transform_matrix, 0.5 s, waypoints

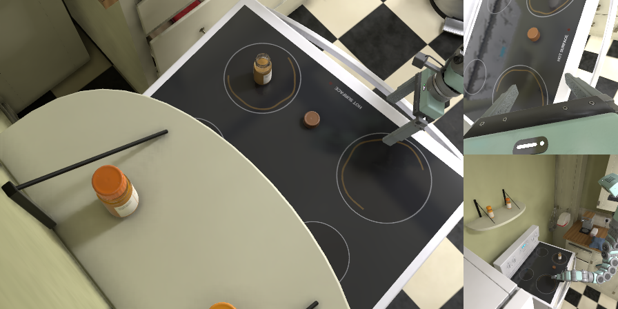R 457 270 985, 48 -25 -84, -76 -60 -25, 110. Base. Camera 1080 513 2479, -18 -26 -95, -76 64 -3
matrix: 0.445 -0.756 0.480 0.457 -0.759 -0.603 -0.246 0.270 0.475 -0.255 -0.842 0.985; gripper: 0.110
base: 0.000 0.000 0.000

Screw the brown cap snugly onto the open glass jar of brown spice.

matrix: 0.524 -0.773 0.359 0.474 -0.807 -0.585 -0.083 0.249 0.274 -0.247 -0.930 0.990; gripper: 0.070
